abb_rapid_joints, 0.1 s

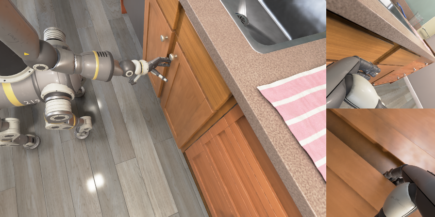R joints 28 -7 0 67 158 -10 103, 671 -146 560, 83 -52 -21, 50 85 -16, 81, tips 13 -10 103, 18 97 101, 3 99 102, -10 97 100, -24 88 86. L joints 26 31 -5 119 89 -62 44, 536 87 854, -29 -95 -14, -92 23 32, 81, tips 13 10 103, 18 -89 104, 3 -89 105, -11 -90 102, -24 -88 86. Torso joints 140. Camera 426 -619 1299, 21 37 -91, 96 -25 12
T_ROB_R: MoveAbsJ [27.8,-6.7,-0.3,66.9,158.3,-9.8,103.2], vmax, fine, tool0;
T_ROB_R: g_MoveTo 80.6;
T_ROB_R: Set_thumb [12.6,-10.3,103.3];
T_ROB_R: Set_index [17.6,97.4,100.5];
T_ROB_R: Set_middle [3.1,98.8,102.5];
T_ROB_R: Set_ring [-10.3,96.8,99.6];
T_ROB_R: Set_little [-23.7,87.9,85.7];
T_ROB_L: MoveAbsJ [26.1,30.6,-5.1,119.2,88.6,-62.0,44.4], vmax, fine, tool0;
T_ROB_L: g_MoveTo 80.6;
T_ROB_L: Set_thumb [12.6,10.3,103.3];
T_ROB_L: Set_index [17.8,-89.0,104.3];
T_ROB_L: Set_middle [3.3,-89.5,105.3];
T_ROB_L: Set_ring [-10.6,-90.1,102.1];
T_ROB_L: Set_little [-23.6,-87.9,85.7];
Set_torso [139.9];

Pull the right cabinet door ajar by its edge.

T_ROB_R: MoveAbsJ [28.6,-5.3,0.7,66.7,160.7,-9.5,102.2], vmax, fine, tool0;
T_ROB_R: Set_index [17.6,84.9,105.5];
T_ROB_R: Set_middle [3.6,84.8,105.9];
T_ROB_R: Set_ring [-11.3,87.3,103.1];
T_ROB_R: Set_little [-23.7,87.8,85.8];
T_ROB_L: MoveAbsJ [26.3,30.5,-5.3,119.3,88.4,-62.0,44.7], vmax, fine, tool0;
